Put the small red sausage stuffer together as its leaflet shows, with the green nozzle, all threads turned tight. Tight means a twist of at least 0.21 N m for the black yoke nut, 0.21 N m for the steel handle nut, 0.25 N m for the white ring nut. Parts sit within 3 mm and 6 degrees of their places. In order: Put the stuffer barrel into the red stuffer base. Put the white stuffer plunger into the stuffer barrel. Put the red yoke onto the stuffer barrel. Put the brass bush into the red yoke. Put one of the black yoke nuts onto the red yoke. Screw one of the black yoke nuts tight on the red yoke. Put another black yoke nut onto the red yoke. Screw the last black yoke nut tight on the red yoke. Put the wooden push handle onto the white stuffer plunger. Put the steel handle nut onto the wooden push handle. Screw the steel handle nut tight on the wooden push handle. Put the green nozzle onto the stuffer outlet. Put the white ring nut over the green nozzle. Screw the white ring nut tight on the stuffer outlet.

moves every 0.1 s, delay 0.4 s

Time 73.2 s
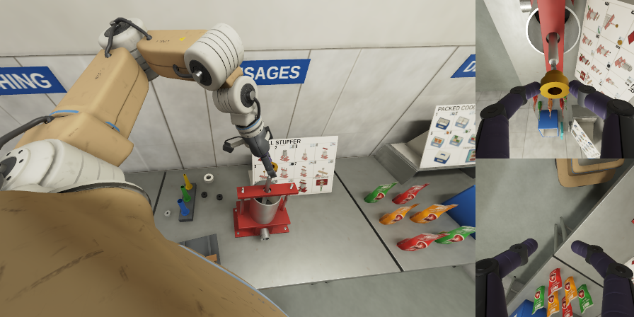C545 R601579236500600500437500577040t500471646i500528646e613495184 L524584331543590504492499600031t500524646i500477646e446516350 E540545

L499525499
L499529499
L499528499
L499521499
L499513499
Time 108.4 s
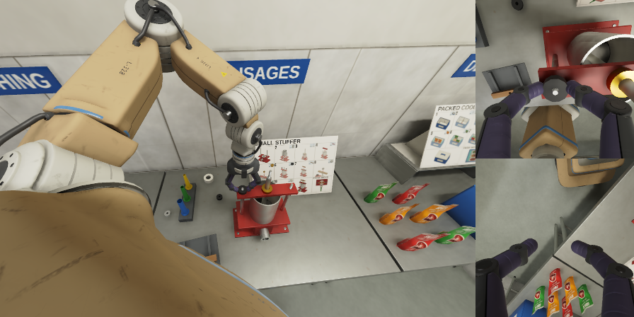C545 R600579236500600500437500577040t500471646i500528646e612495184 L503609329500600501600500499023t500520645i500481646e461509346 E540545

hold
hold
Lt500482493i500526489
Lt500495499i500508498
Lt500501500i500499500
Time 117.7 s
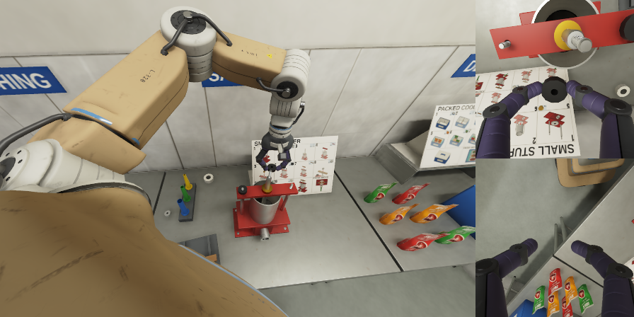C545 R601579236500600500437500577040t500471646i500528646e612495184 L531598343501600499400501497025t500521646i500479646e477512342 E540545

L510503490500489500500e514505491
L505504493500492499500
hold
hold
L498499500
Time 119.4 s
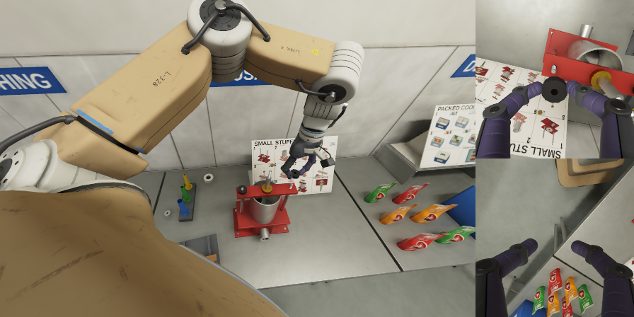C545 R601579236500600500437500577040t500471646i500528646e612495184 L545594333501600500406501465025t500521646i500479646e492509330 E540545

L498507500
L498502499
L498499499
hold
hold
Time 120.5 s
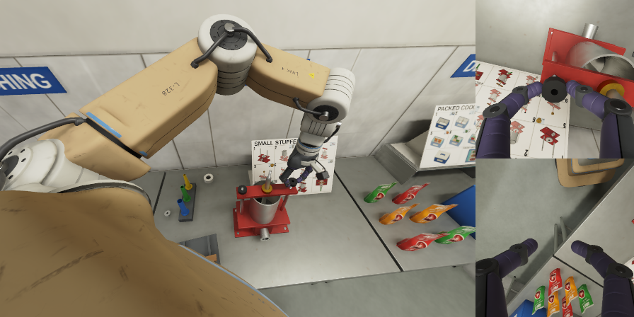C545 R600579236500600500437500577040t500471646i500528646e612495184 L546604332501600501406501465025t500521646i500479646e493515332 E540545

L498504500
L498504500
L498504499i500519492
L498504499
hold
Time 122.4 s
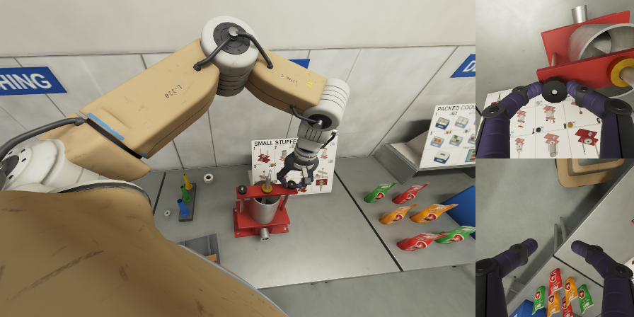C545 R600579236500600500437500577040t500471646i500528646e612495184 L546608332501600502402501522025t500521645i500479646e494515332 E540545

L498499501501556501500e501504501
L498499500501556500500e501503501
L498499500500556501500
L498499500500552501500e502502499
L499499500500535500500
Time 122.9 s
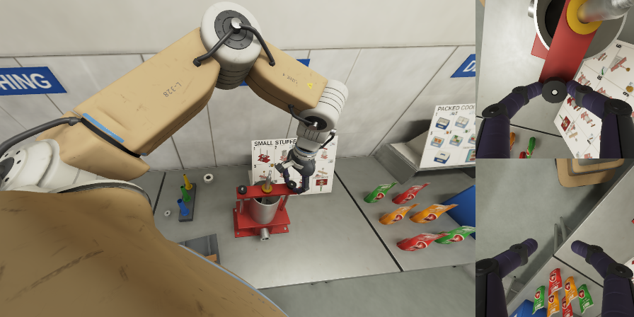C545 R601579236500600500437500577040t500471646i500528646e612495184 L545608332501600502463499593025t500521646i500479646e494512329 E540545

L498499499500515500500
hold
hold
Lt500491497i500513496
Lt500497499i500505499
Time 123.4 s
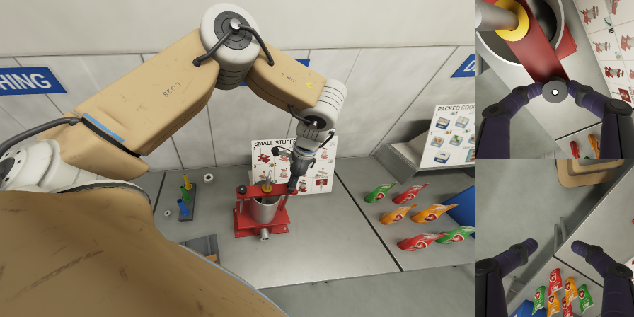C545 R601579236500600500437500577040t500471646i500528646e612495184 L545608333501600501540499592025t500521646i500480645e494512330 E540545

Lt500501500i500499500
Lt500503500i500497500
Lt500504500i500495500
Lt500507500i500492501
hold
Lt500503500
L500499501
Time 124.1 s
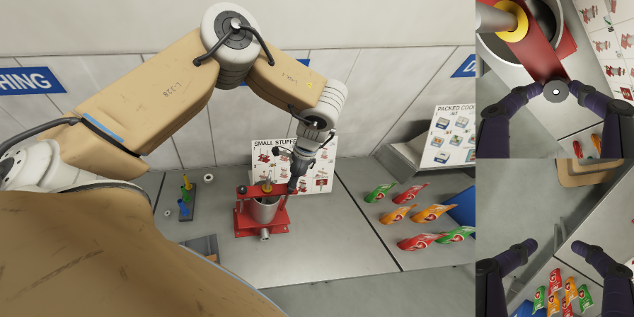C545 R601579236500600500437500577040t500471646i500528646e612495184 L545608332501600501541498591031t500525646i500478646e494512330 E540545

L510498504i500499500
L517497507499500501500e518514488
L501497511e504511501
L478499511
L469499497
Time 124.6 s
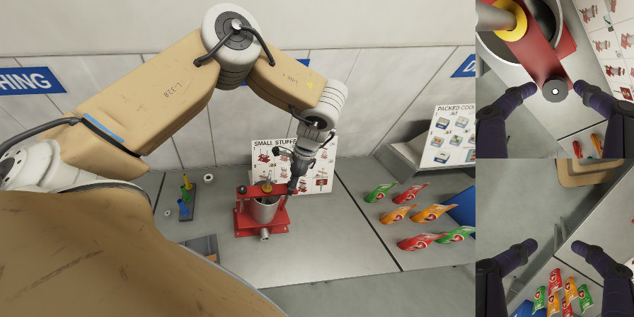C545 R601579236500600500437500577040t500471646i500528646e612495184 L546608333501600501541499591043t500531646i500471647e495512329 E540545

L477499480i500505499
L502498472i500502500
L524499479
L529499500
L519499519t500494499
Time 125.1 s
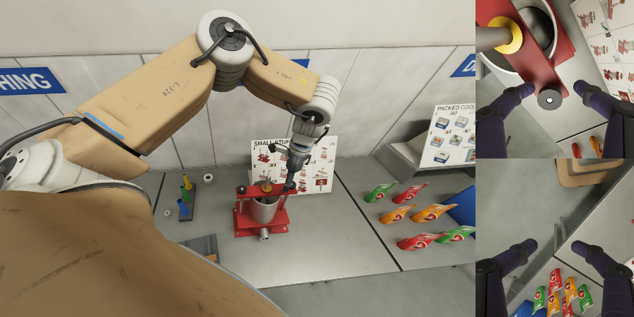C545 R600579236500600500437500577040t500471646i500528646e612495184 L542608334500600500541500591045t500531646i500469647e492514332 E540545

L493499527t500497500
L472499519t500499500
L467498499
L478499480t500501500
L504499472
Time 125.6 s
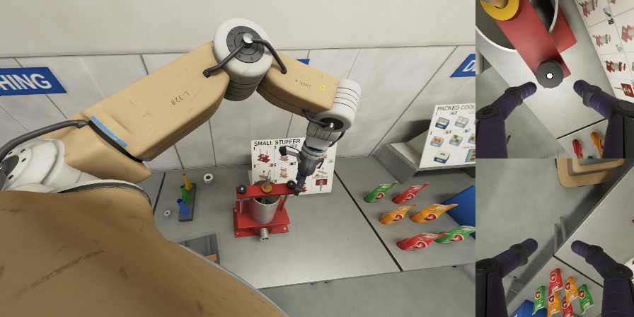C545 R600579236500600500437500577040t500471646i500528646e612495185 L550608334499600500541500591044t500530646i500470647e498516327 E540545

L525499479
L530499500
L519499518t500495499
L494498527
L472498520t500499500
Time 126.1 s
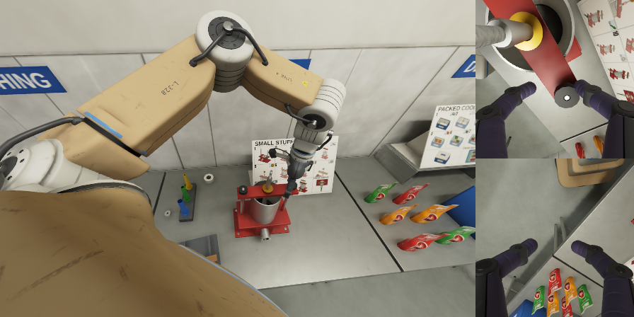C545 R601579236500600500437500577040t500471646i500528646e613495184 L544608329500600501540499592048t500534647i500470647e493514332 E540545

L467499499e478490517
L478499479i500505499
L503499471
L525499479
L530499501i500499500
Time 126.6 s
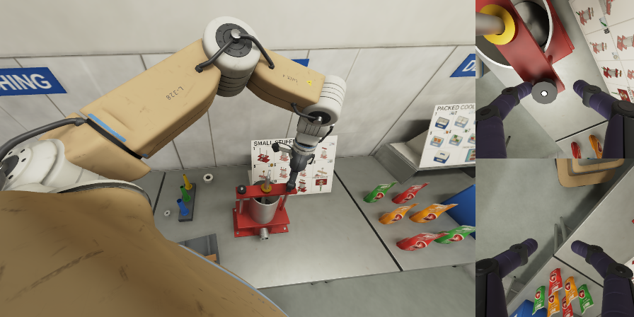C545 R600579236500600500437500577040t500471646i500528646e612495185 L543608337500600501541500591047t500530646i500467647e494515331 E540545

L519499519i500499500
L493498526
L472499519
L467499498i500501500
L479499479i500505500
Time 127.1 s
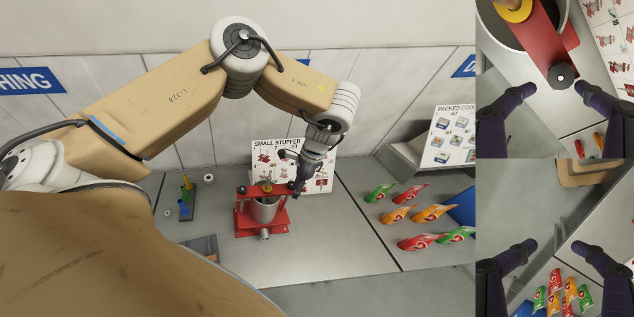C545 R601579236500600500437500577040t500471646i500528646e612495184 L549608331499600500541500591045t500531646i500470646e497515328 E540545

L504499472
L525499480i500501500
L529499500
L518499518
L493498526
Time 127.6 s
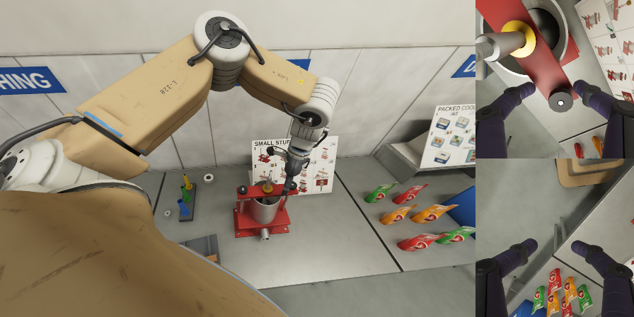C545 R601579236500600500437500577040t500471646i500528646e613495184 L541608331500600501541499591045t500530646i500470647e492514333 E540545

L473498520
L468499499e478491517
L479499479i500505499
L503499471i500502500
L524498479
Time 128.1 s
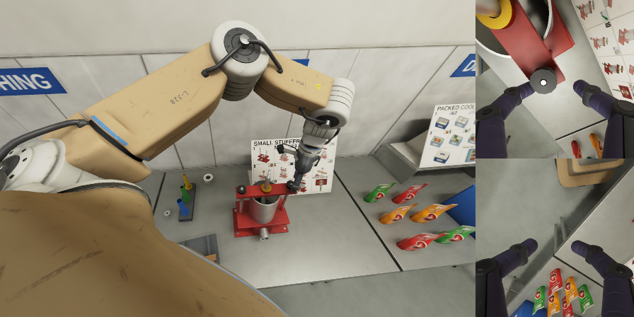C545 R600579236500600500437500577040t500471646i500528646e611495185 L547608336499600500541500591048t500531646i500467647e497516329 E540545

L529499501
L518499519
L494499526
L474499520
L478499503
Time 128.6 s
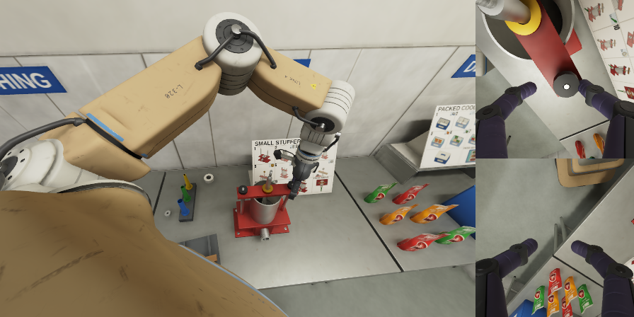C545 R601579236500600500437500577040t500471646i500528646e613495184 L547608328500600501541500591047t500534647i500470647e496514330 E540545

L495499488i500505499
L504499485
L503499491
hold
hold
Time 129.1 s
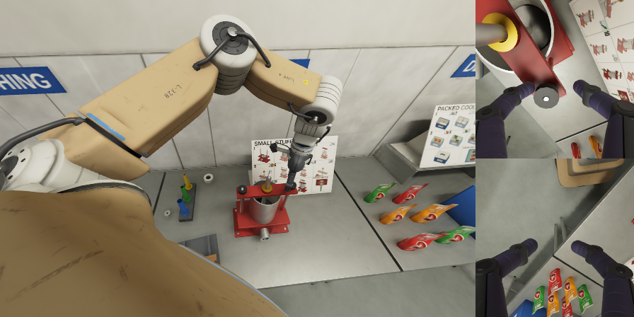C545 R600579236500600500437500577040t500471646i500528646e613495184 L544608335500600500541500591045t500530646i500469647e494515332 E540545

hold
hold
L508498504
L515498508
L499498512
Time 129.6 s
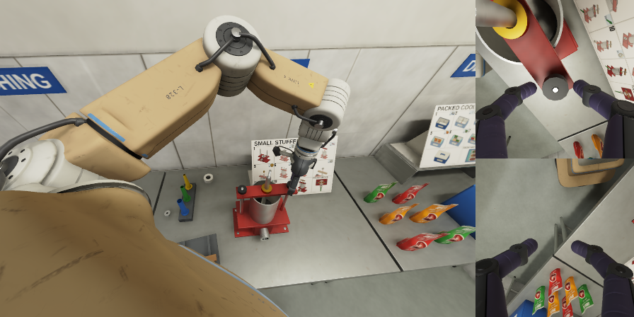C545 R600579236500600500437500577040t500471646i500528646e612495184 L545608332500600501541500591044t500530646i500470647e495515331 E540545

L477498512i500501500
L468498498
L477499481i500506499
L502499473i500502500e509497491
L524499479
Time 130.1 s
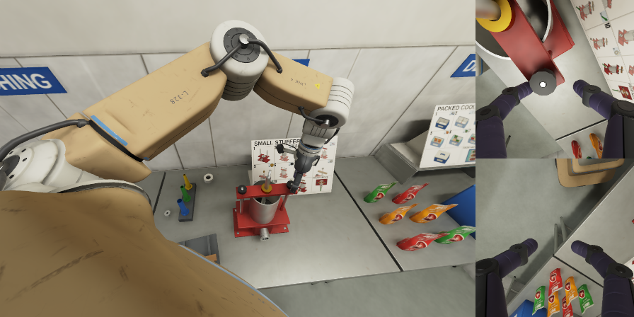C545 R600579236500600500437500577040t500471646i500528646e612495185 L547608336499600500541500591049t500530646i500466647e497516329 E540545

L529498501
L519499519499501500500
L494499527
L472499519
L466499499
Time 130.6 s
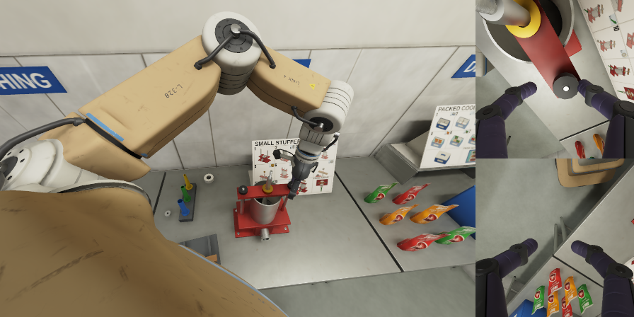C545 R601579236500600500437500577040t500471646i500528646e613495184 L547608328500600501541500591047t500534647i500470647e495514330 E540545

L477499480
L503499472
L525498480
L529499501
L519499518
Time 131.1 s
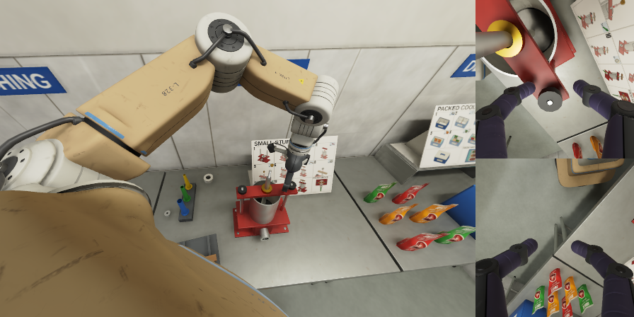C545 R600579236500600500437500577040t500471646i500528646e612495184 L541608334500600500541500591045t500530646i500469647e492514333 E540545

L494498526
L472499518
L466499499
L477499480i500505499
L504498472e510497490
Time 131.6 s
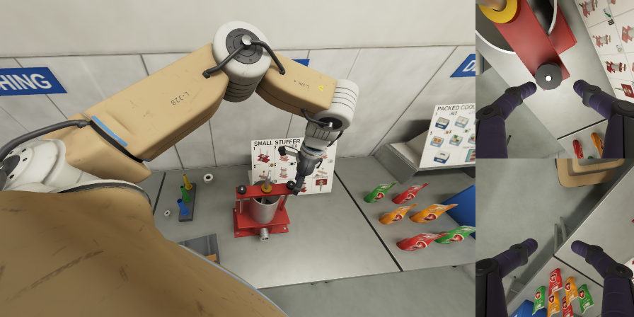C545 R600579236500600500437500577040t500471646i500528646e612495185 L550608334499600500541500591044t500531646i500470647e498516328 E540545

L525499479
L529499501
L518499519
L493499527
L472499519
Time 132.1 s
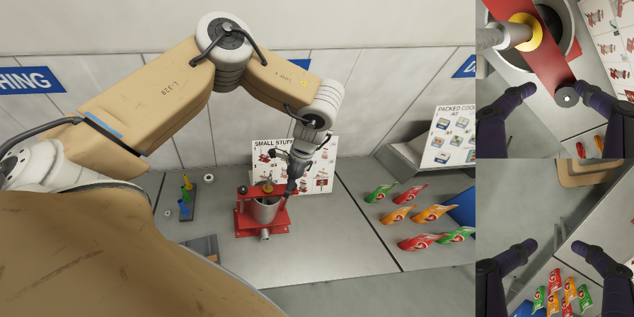C545 R601579236500600500437500577040t500471646i500528646e613495184 L544608330500600501541499591047t500534647i500470647e493514332 E540545

L467499499i500501500
L478498480i500505499
L503499472i500502500
L524499480i500501500
L529499501
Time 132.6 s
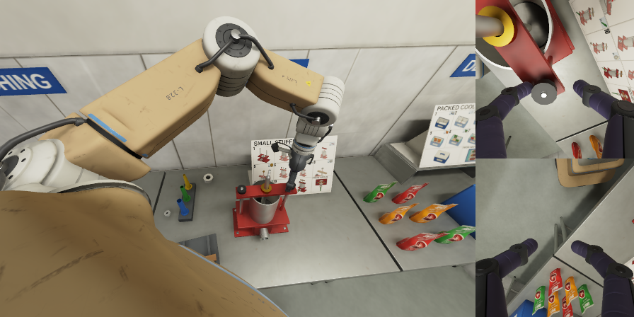C545 R600579236500600500437500577040t500471646i500528646e612495185 L543608337500600500541500591047t500530646i500467647e494515331 E540545

L519499518
L493498526
L472499519
L466499499
L478499480e488492507
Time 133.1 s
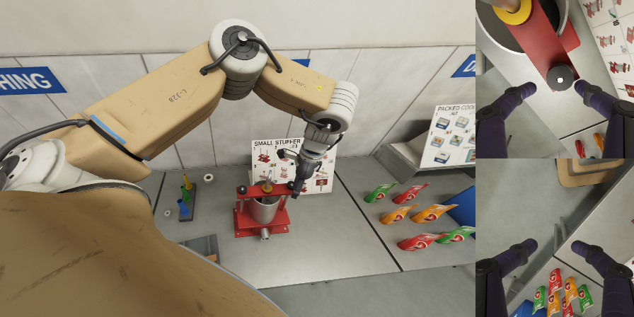C545 R601579236500600500437500577040t500471646i500528646e612495184 L549608331499600500541500591045t500531646i500470647e497516329 E540545

L503499472
L524499479
L529499501
L518499519
L493498526
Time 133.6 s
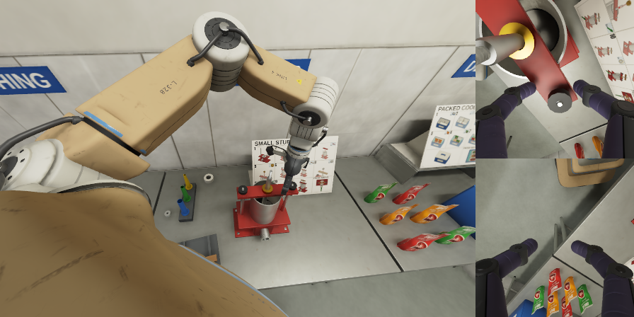C545 R601579236500600500437500577040t500471646i500528646e613495184 L541608331500600500541500591044t500530646i500470647e491514333 E540545

L474498519
L478499503
L495499488
L504499485
L503499491
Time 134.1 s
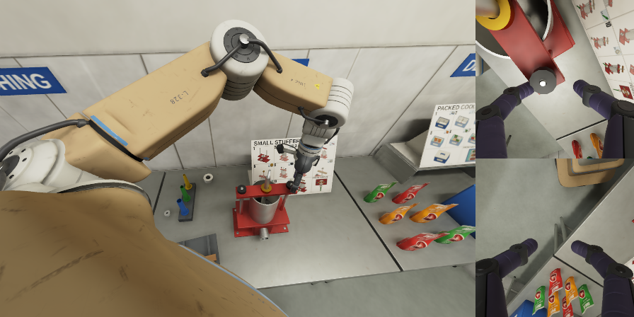C545 R600579236500600500437500577040t500471646i500528646e611495185 L547608336499600500541501591048t500531646i500466647e497516329 E540545

hold
hold
hold
hold
L509499503
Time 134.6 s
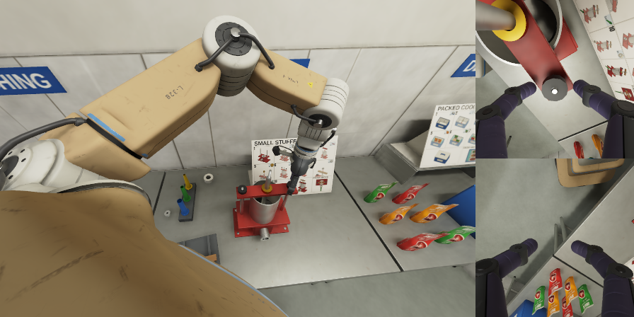C545 R601579236500600500437500577040t500471646i500528646e612495184 L545608333500600500541500591044t500530646i500470647e494515331 E540545

L516499507
L500499512
L477498512
L468498498
L477499480i500506499
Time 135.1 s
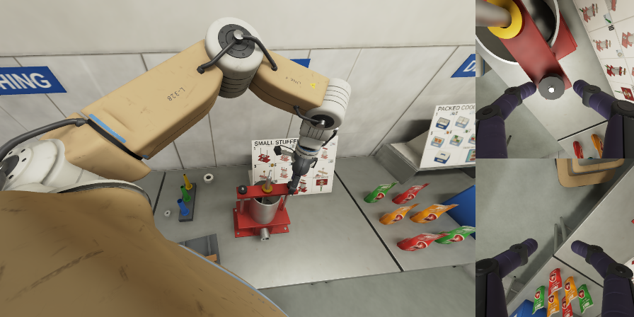C545 R601579236500600500437500577040t500471646i500528646e612495184 L548608334500600500541500591044t500530646i500470647e496516330 E540545

L502499473i500502500
L524499479
L528499501
L518499519
L493498526
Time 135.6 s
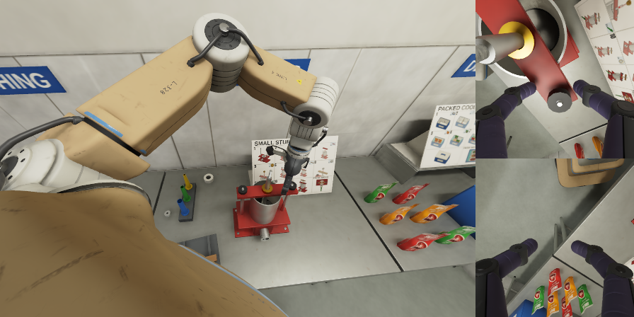C545 R600579236500600500437500577040t500471646i500528646e613495184 L541608331500600500541500591044t500530646i500470647e491514334 E540545

L472499519e480493517
L467499499
L478499480
L503499472
L524499479
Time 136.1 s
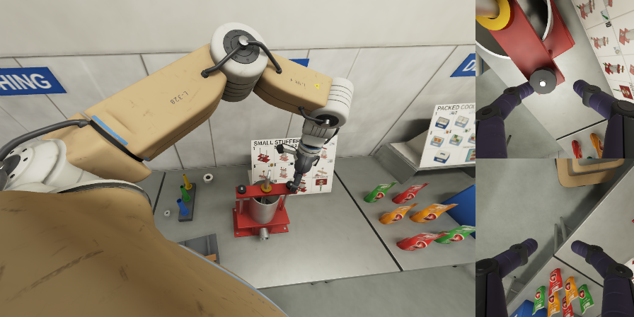C545 R600579236500600500437500577040t500471646i500528646e611495185 L547608336499600500541501591048t500531646i500466647e496517329 E540545

L528499501
L519499518
L494498526
L472499519
L466499500
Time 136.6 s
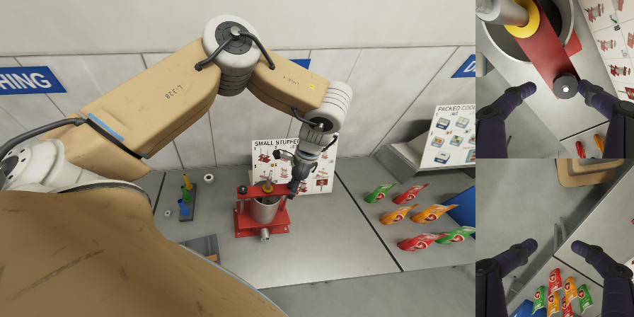C545 R601579236500600500437500577040t500471646i500528646e613495184 L547608329500600500541500591048t500534647i500470647e495515330 E540545

L478499480i500505499
L504498472
L525498479
L528499501
L518499519
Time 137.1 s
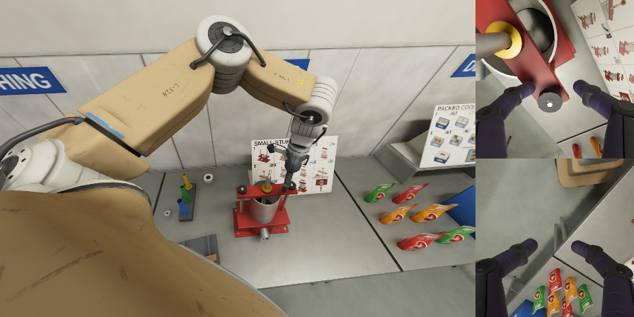C545 R600579236500600500437500577040t500471646i500528646e612495184 L541609335500600500541500591045t500530646i500469647e492515333 E540545

L493499526
L474499519
L478499503i500501500
L495499488i500505499
L504499485i500502500
